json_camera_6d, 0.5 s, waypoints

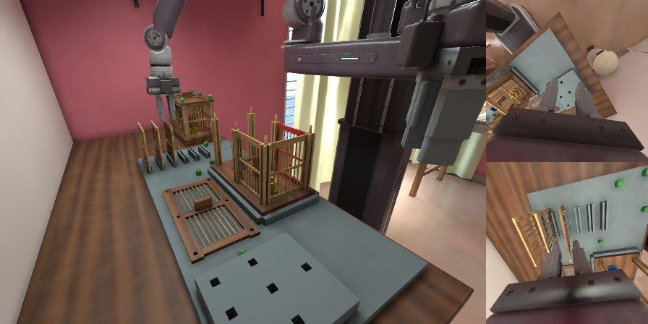R -250 -151 733, 0 92 40, 86 -20 47, 24. L 199 -19 240, 2 91 42, -25 42 -87, 34. Base. Camera 1137, -3 -90 -43
{"right": {"position": [-0.250, -0.151, 0.733], "rotation": [-0.508, -0.344, 0.790, 0.862, -0.200, 0.467], "gripper": 0.024}, "left": {"position": [0.199, -0.019, 0.240], "rotation": [0.968, 0.085, -0.237, -0.251, 0.416, -0.874], "gripper": 0.034}, "base": [0.000, 0.000, 0.000]}

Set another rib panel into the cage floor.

{"right": {"position": [-0.250, -0.122, 0.745], "rotation": [-0.506, -0.355, 0.786, 0.862, -0.189, 0.470], "gripper": 0.024}, "left": {"position": [0.200, -0.019, 0.240], "rotation": [0.968, 0.085, -0.237, -0.251, 0.417, -0.874], "gripper": 0.034}, "base": [0.000, 0.000, 0.000]}
